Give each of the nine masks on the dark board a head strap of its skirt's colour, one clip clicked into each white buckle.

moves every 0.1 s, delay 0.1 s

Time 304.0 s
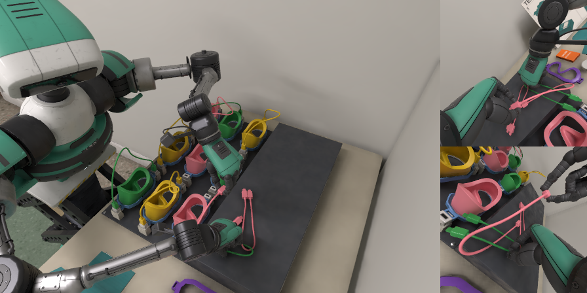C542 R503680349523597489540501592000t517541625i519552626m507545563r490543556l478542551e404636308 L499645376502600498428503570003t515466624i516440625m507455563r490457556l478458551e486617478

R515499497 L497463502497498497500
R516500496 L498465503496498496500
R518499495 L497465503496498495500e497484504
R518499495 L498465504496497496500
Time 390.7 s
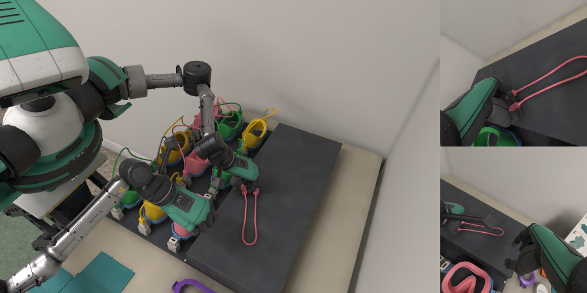C542 R487655357512597523591498458017t515524625i515569625m506543574r490540566l479539560e400633298 L517679400500600509400501494006t515468624i515437626m506457574r490460566l479461559e478629478

Lt500496500i501507500
Lt500499500i501505499
Lt500494498i501508497m500500498r500500499l500500499
Lt501490496i502512495m500500497r500500497l501500497
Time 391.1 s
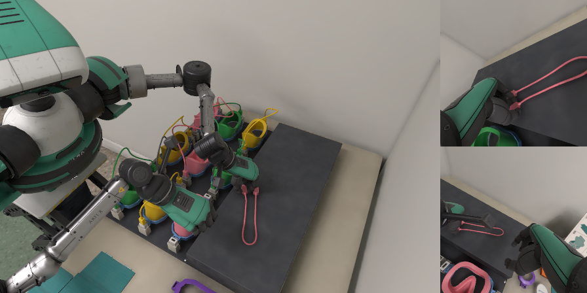C542 R487655357512597523591498458017t515524625i515569625m506543574r490540566l479539560e400633298 L517679400500600509400501494004t515467625i515439626m506457574r490460566l479461559e478629478

Lt501488496
L499500499t501488496i502512496m500500497r500500497
L499496498500501500500m500500497r500500497l501499497
L500487496500504499500m500500497
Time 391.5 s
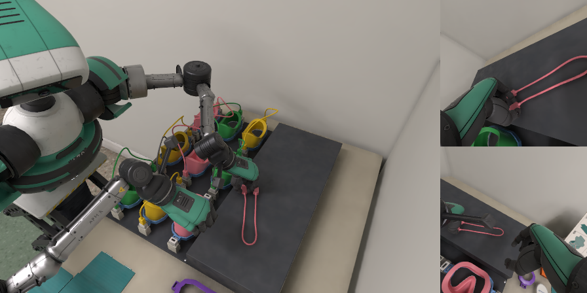C542 R487655357512597523591498458017t515524625i515569625m506543574r490540566l479539560e400633298 L517679400500600510400500494003t515466624i516440625m506457571r490460563l479461557e478629478

L501475495500507499500m500500497r500500497
L504462498499512496500m500500497r500500497l500500498
L507450503498519493500e492482524
R501500501 L510440509496524490500m500500497r500499497l500500498e487482534
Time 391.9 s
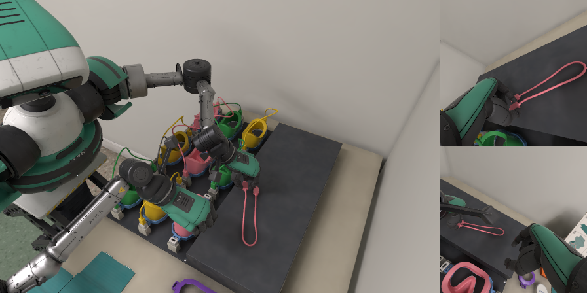C542 R487655357512597523591498458017t515524625i515569625m506543574r490540566l479539560e400633298 L518668398505599509400504506003t515466624i516440625m506456567r490460559l479460553e477624482

R502501503 L512434513494528488500e481483542
R509507509 L513433516493529488500t502489497m500500497l500499499e477488544
R520513516 L514431517491530488500
R530521526 L514431517490530489500i502511497m500499498r499499499l500499499
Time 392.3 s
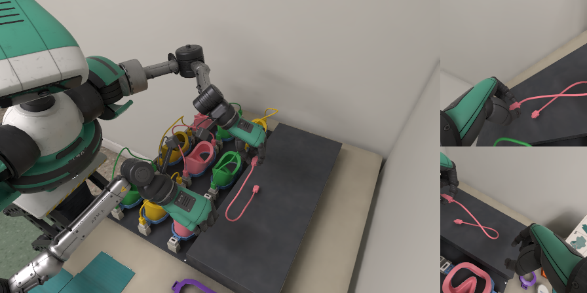C542 R490656359512597523591498458017t515524625i515569625m506543574r490540566l479539560e403634301 L523642403522597496412522542003t515466624i516440625m506456564r490459557l479460552e469619498

R538526533 L515432518489529490500
R542528536501501500500 L516432517488529491500
R542528536e533507539 L517434516487528493500r500498499l500499500
R536524531e526504535 L514444514489524494500
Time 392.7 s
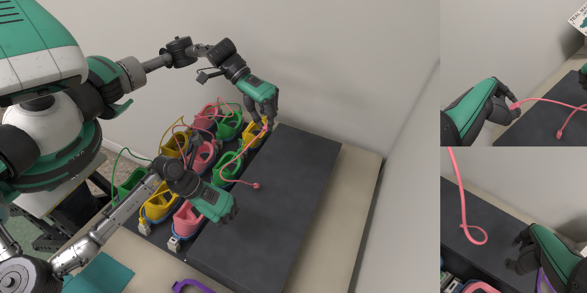C542 R505666372511597523591499458017t515525625i515569625m506543574r490540566l479539560e416638314 L529615409529591472439541568003t515466624i516440626m506455563r490458556l478459551e463617506

R526517523 L510459510491518496500
R515510513500500499500 L505475505495511498500
R506504505
hold
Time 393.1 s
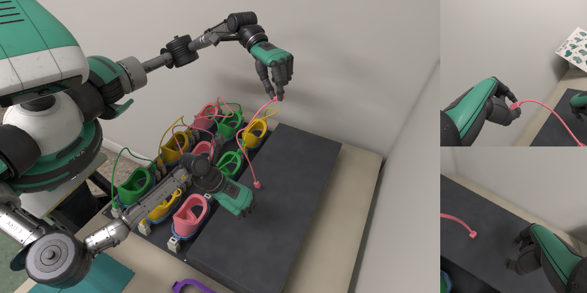C542 R514673380512597523591499458017t515525625i515569625m506543574r490540566l479539560e421638322 L533600412525586456457550575003t515466624i516440626m506455563r490457556l478458551e465616504

hold
L500500501499500500500
L500500501
hold
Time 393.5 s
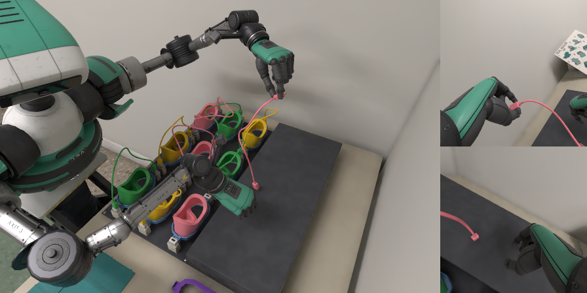C542 R514673380512597523591499458017t515525625i515569625m506543574r490540566l479539560e421638322 L533600412525586456457551575003t515466624i516440626m506455563r490457556l478458551e465617504

hold
hold
L499500499
hold
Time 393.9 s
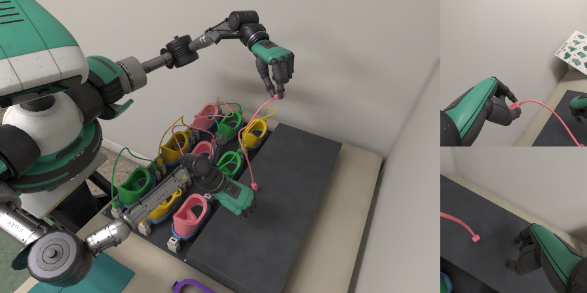C542 R514673380512597523591499458017t515525625i515569625m506543574r490540566l479539560e421638322 L533600412525586456457551575003t515466624i516440626m506455563r490457556l478458551e465617504

L499500499501500500500
hold
hold
hold
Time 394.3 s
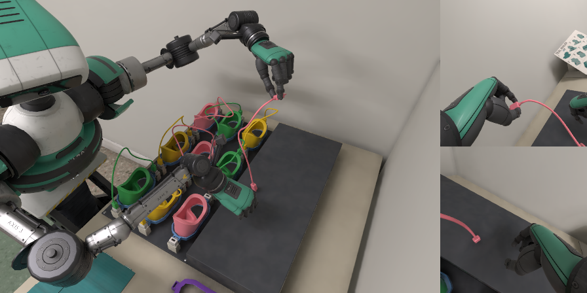C542 R514673380512597523591499458017t515525625i515569625m506543574r490540566l479539560e421638322 L533600412525586456457550575003t515466624i516440626m506455563r490457556l478458551e465617504

R502501506501502497500
R505503514502504494500
R508505524503506489500 Lt503488496
R510507530503508486500
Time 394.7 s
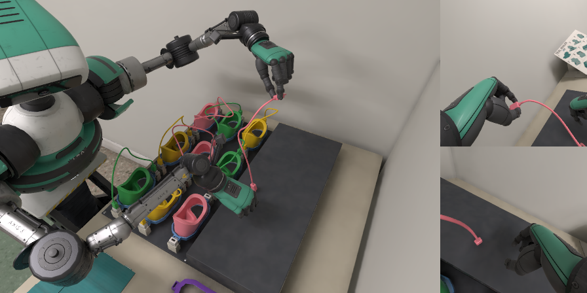C542 R516674383518595524589495455017t515525625i515569625m506543574r490540566l479539560e422641325 L533600412525586456457550575003t515466624i516440626m506455563r490457556l478458551e465617504

R511507533503509485500
R511507532503509486500e508510525
R510505526502506490500e508505522
R509504520501503495500e508497518
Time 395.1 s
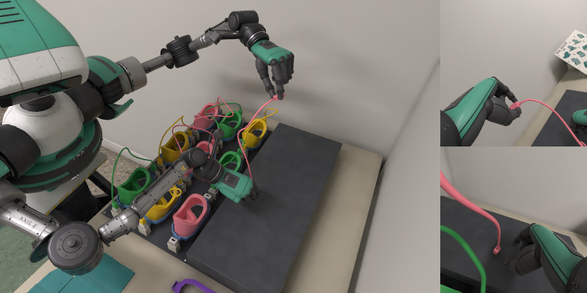C542 R521676396539588525581480445016t515525625i515569625m506543574r490540566l479539560e425645334 L533600412525586456457550575003t517466624i516440626m506455563r490457556l478458551e465617504

R507502513e507492512
R504501509e505491508 Le498497502
Re502495503
Lt501489497i501512496
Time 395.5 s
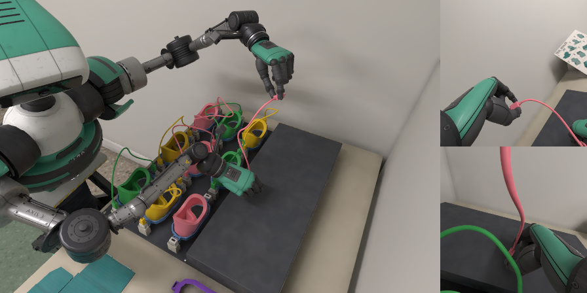C542 R524677401542587525580478444016t515525625i515569625m506543574r490540566l479539560e427642338 L533600412525586456457550575003t517466624i516440626m506455563r490457556l478458551e464616504

hold
R500500500
hold
hold
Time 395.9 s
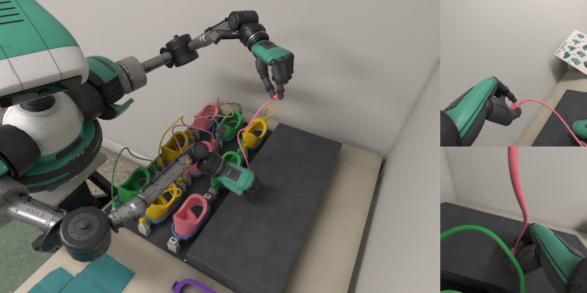C542 R524677401542587525580478444016t515525625i515569625m506543574r490540566l479539560e427642338 L533600412525586456457550575003t516466624i515440626m506455563r490457556l478458551e464616504

R499499499
R499498498501499501500
R499498498
R499498498500498501500
hold
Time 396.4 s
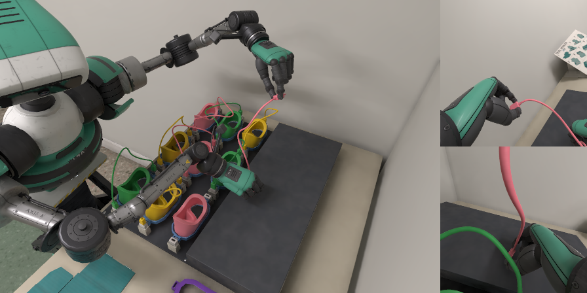C542 R523677401540588526580480444016t515525625i515569625m506543574r490540566l479539560e427642337 L533600412525586456457550575003t516466624i515440626m506455563r490457556l478458551e464616504

hold
hold
Rt500502500i500499500
Rt500506500i500495500 Lt501487496i502513496
hold
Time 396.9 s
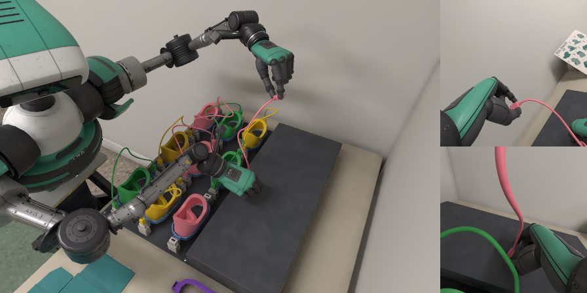C542 R523677401540588526581480445014t515526625i515568626m506543574r490540566l479539560e427642336 L533600412525586456457550575003t516466624i515440626m506455563r490457556l478458551e464616504

Rt500505500i500494500
Rt500505500i501494500
Rt500505500i501494500 Li502513495
Rt500505500i501494500
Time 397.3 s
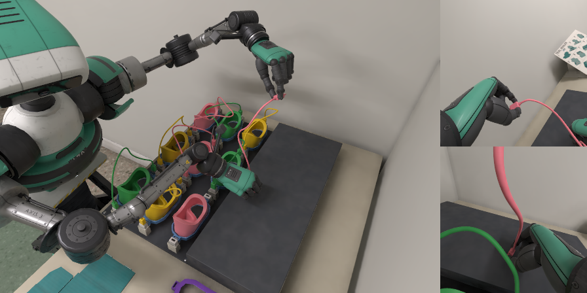C542 R523677401540588526581480445005t515532625i516562626m506543574r490540566l479539560e427642337 L533600412525586456457550575003t516466624i515440626m506455563r490457556l478458551e464616504

Rt500503499i500496499
Rt501507497i501492497m500500498r500500498l500501498
Rt501512495i502488495m500500497r500500497l501500497
Rt501513496i502488496
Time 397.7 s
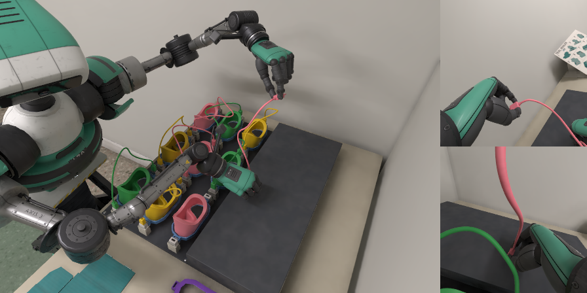C542 R523677401540588526581480445003t515533624i516560625m506543573r490540564l479539558e427642337 L533600412525586456457550575003t516466624i516440625m506455563r490457556l478458551e464616504

R499496498t502513496i502488496m500500497r500500497l501500497
R498490496m500500497r500500497
R492483488m500500497l500500497 L498504501500499500500
R485479480500500501500m500500497r500500497l500500498 L495511502502498501500
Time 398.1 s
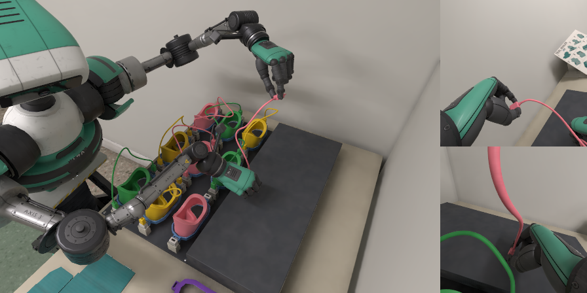C542 R522673399540588526581480445003t515534624i516560625m506543569r490540561l479539555e426641334 L533600412525586456457550575003t516466624i516440625m506455563r490457556l478458551e464616504

R477479467500500502500e486490463 L491523505504495502500
R470481459499499503500m500500497r500501497l500501498e480490456 L487534507506493503500
R464486454498498504500e473492452 L482545508508491504500
R461491453498498505500m500500497e469495454 L478551507509490505500
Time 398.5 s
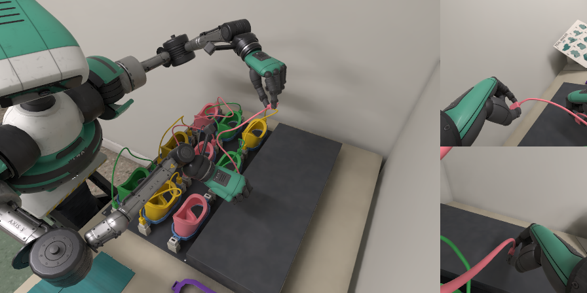C542 R511666384537589526582482446003t515534624i516560625m506544566r490541558l479540553e419638318 L528613415526590465449543574003t516466624i516440625m506455563r490457556l478458551e459618510

R463495457498498506500e468495460 L474552502510489505500
R466499462499499506500m500501498r500501499l500501499e470496467 L470551494510489506500
R471500470499499506500 L465547485509490506500
R474503475498499506500 L461545478509490507500
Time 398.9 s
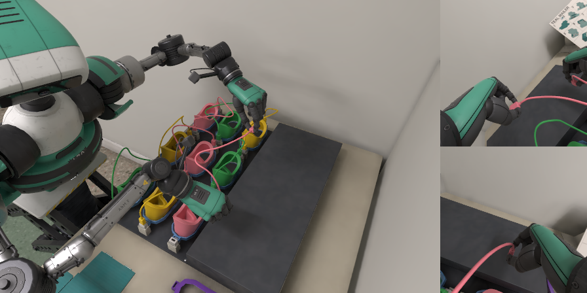C542 R497665368530592525584487448003t515534624i516560625m507544564r490541557l478541552e407636304 L516634414522596481435529570003t516466624i516440625m506455563r490457556l478458551e456620513

R477504479498498506500m500501499r499501499l500501499 L459542473509489507500
R477505479499498506500 L459543471509489507500
R477503479499499506500 L459543472508489507500
R477502479498499506500e478494486 L459544474507489508500e528504466
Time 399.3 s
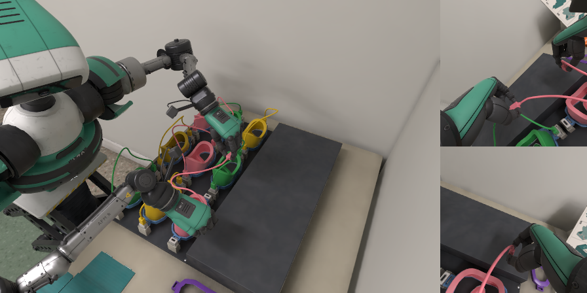C542 R488667360522595523586493449004t515534624i516560625m507545563r490542556l478542551e398636297 L500652403515599495423515562003t516466624i516440625m506455563r490457556l478458551e464622505

R478501481498499505500e479493487 L463541477507489507500
R480501482499499504500e479494488 L468537481506491506500
R484501485499500504500 L476529486504493505500
R490500490 L484520491503496504500
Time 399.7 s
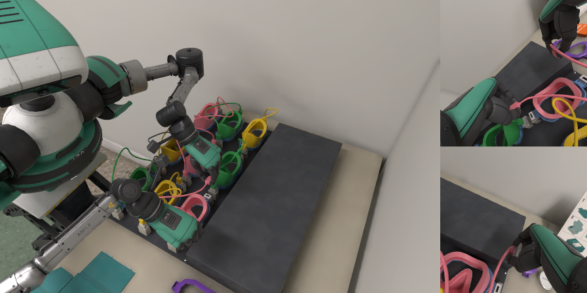C542 R480668352516596522587497450004t515534624i516560625m507545563r490542556l478542551e390634293 L487667396506600504415503552003t516466624i516440625m506455563r490457556l478458551e473625492

R495499495 L492510495502498502500
hold
R499499500 L499500500
hold
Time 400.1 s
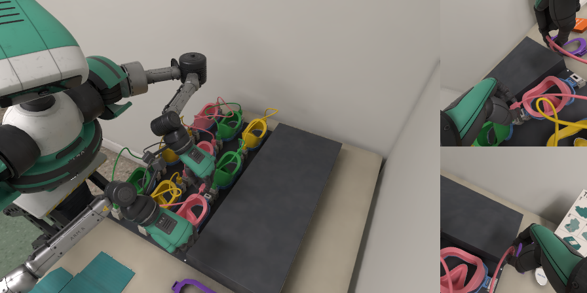C542 R478668351515597521587497450004t515534624i516560625m507545563r490542556l478542551e389633292 L485670394505600506414501551003t516466624i516440625m506455563r490457556l478458551e474626489

hold
hold
hold
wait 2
L500503499t501489497i502511497
